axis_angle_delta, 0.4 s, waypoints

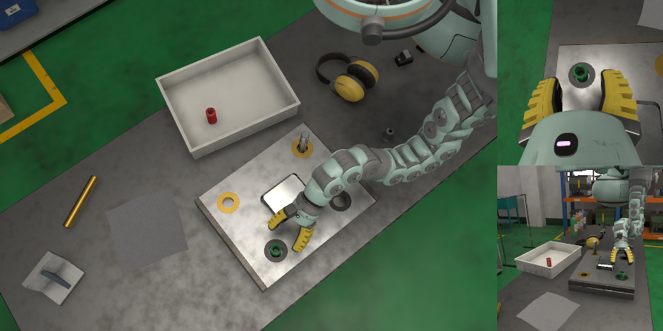R 523 -362 62, 60 -43 -68, -58 -81 -1, 56. Camera 785 -397 1159, -37 -7 -93, -13 99 -2

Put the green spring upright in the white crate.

position: 2.1 -1.6 -2.8; gripper: 4.9
